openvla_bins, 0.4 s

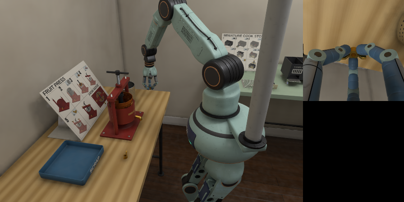R -9 -90 1389, 2 86 51, -90 -20 38, 13, tips 0 -14 146, 13 7 146, -13 7 146. Base. Camera 1506, -2 -86 -51

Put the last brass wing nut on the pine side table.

140 152 161 126 134 132 1 128 128 128 128 128 128 128 128 128 128 128 128
